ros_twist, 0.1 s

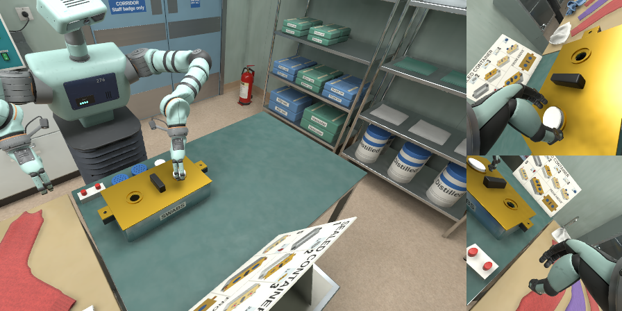R 496 -261 978, -3 0 -100, 100 1 -3, 34, tips 13 16 104, 18 63 105, 3 63 105. L 635 77 940, 0 0 -100, -90 44 0, 52, tips 13 -7 105, 18 -71 105, 4 -72 105. Base. Camera 1175 -193 1517, -55 52 -65, 65 76 6

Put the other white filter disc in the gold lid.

right_twist: {linear: {x: 0.000, y: 0.000, z: 0.000}, angular: {x: 0.00, y: 0.00, z: 0.00}}
right_gripper: {position: 0.034}
right_thumb: {thumb_x: 0.000, thumb_y: 0.000, thumb_z: 0.000}
right_index: {index_x: 0.000, index_y: 0.000, index_z: 0.000}
right_middle: {middle_x: 0.000, middle_y: 0.000, middle_z: 0.000}
left_twist: {linear: {x: -0.006, y: 0.005, z: 0.019}, angular: {x: 0.00, y: 0.00, z: 0.00}}
left_gripper: {position: 0.052}
left_thumb: {thumb_x: 0.000, thumb_y: 0.000, thumb_z: 0.000}
left_index: {index_x: 0.000, index_y: 0.000, index_z: 0.000}
left_middle: {middle_x: 0.000, middle_y: 0.000, middle_z: 0.000}
cmd_vel: {linear: {x: 0.000, y: 0.000}, angular: {z: 0.00}}
